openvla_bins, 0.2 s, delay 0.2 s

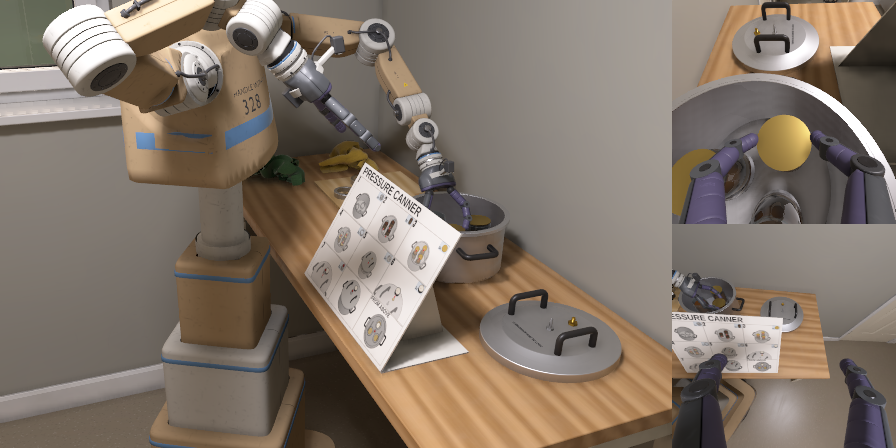R 31 -145 1158, 64 62 46, 34 31 -89, 126, tips 0 -74 146, 0 74 147. L 270 7 1682, 26 94 -22, -91 16 -39, 59, tips 0 38 146, 0 -37 147. Base. Camera 801, 1 -91 -40

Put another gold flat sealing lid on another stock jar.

128 128 128 128 128 128 255 128 128 128 128 128 128 128 129 128 128 128 128 89 128 128 128 128 128 128 128 128 128
